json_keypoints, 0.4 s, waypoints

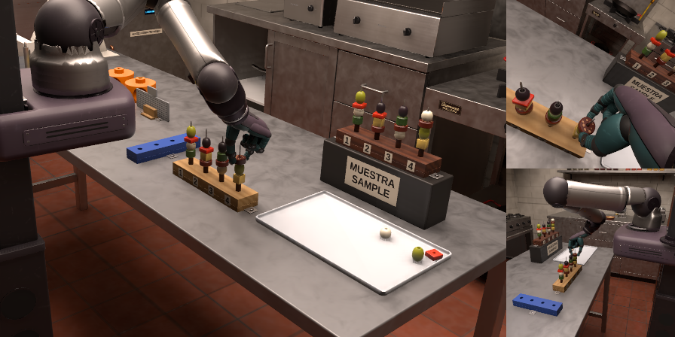R 407 -40 115, -2 21 -98, 99 11 0, 13, tips 15 27 124, 15 65 125, 7 45 63, -10 42 56, -22 42 51. Base. Camera -319 -1090 657, 54 74 -41, 82 -57 5
{"arm": {"points": [410.0, -64.6, 232.1, 390.9, -41.3, 114.7, 423.9, -37.8, 114.7], "thumb": [15.1, 26.6, 124.4], "index": [15.0, 65.0, 125.4], "middle": [6.7, 44.5, 62.7], "ring": [-10.4, 42.2, 55.9], "little": [-22.1, 42.2, 50.8]}, "base": [0.0, 0.0, 0.000]}

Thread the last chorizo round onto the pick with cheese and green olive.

{"arm": {"points": [414.7, -89.0, 242.7, 390.4, -66.1, 125.4, 433.8, -61.5, 125.4], "thumb": [14.8, 18.6, 124.5], "index": [14.9, 73.5, 125.1], "middle": [6.7, 44.5, 64.7], "ring": [-10.4, 41.2, 57.9], "little": [-21.6, 41.8, 51.0]}, "base": [-0.1, 0.1, 0.000]}
